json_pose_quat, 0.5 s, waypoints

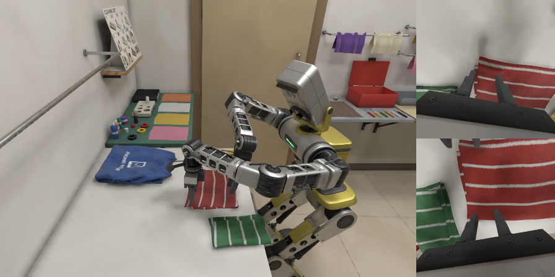R 391 107 843, 22 -3 -98, -2 -100 3, 35. L 545 115 834, 0 -2 -100, -27 -96 2, 44. Base. Camera 632 927 1526, -15 -87 -48, -99 16 2
{"right": {"position": [0.391, 0.107, 0.843], "rotation": [0.015, 0.994, -0.007, 0.111], "gripper": 0.035}, "left": {"position": [0.545, 0.115, 0.834], "rotation": [0.009, 0.991, -0.136, -0.001], "gripper": 0.044}, "base": [0.000, 0.000, 0.000]}

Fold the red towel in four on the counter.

{"right": {"position": [0.391, 0.135, 0.819], "rotation": [0.009, 0.991, -0.063, 0.122]}, "left": {"position": [0.541, 0.116, 0.811], "rotation": [0.014, 0.998, -0.065, -0.001]}}
